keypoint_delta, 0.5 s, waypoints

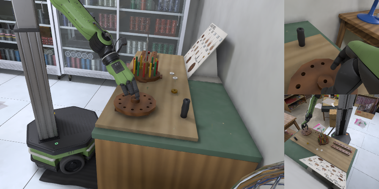R -9 349 653, 35 92 18, 45 1 -89, 29, tips 15 16 124, 15 78 125, 6 43 74, -10 40 66. Base. Camera 1169, 3 48 88, 100 -7 0

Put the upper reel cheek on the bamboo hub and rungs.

R506523505499500501502500492t500500500i500500500m500500500r500500499 B500500500
